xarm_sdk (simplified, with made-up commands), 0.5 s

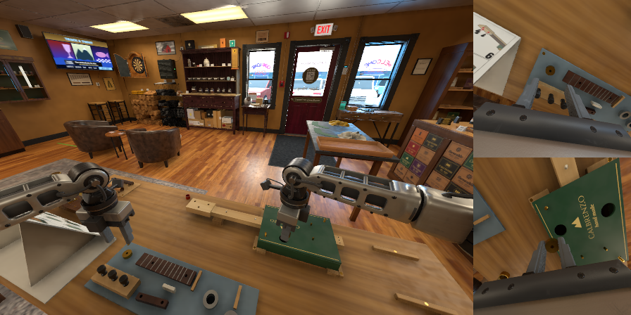R 476 -71 104, 0 0 -100, 95 -32 0, 23. L 371 407 102, 0 -1 -100, 13 -99 1, 50. Base. Camera 130 16 514, 88 16 -44, 18 -98 0
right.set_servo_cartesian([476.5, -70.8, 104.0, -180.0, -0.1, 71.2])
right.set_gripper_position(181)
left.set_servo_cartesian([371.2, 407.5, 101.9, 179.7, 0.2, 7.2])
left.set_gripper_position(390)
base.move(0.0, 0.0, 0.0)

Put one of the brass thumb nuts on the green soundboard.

right.set_servo_cartesian([554.1, -174.1, 103.8, -180.3, -0.1, 97.7])
right.set_gripper_position(135)
base.move(-0.1, 0.0, 0.0)
